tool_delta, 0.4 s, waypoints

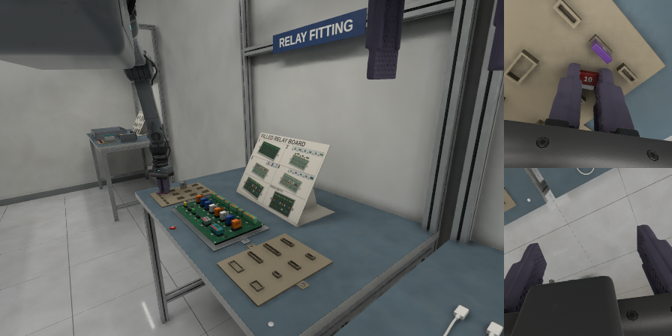R 146 -19 228, 0 100 0, 34 0 -94, 94. L -428 430 1169, 0 100 0, -94 0 35, 18. Base. Camera 443, -1 28 96, 100 4 0

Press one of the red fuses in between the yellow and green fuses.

L503497485500500500482 B500500500
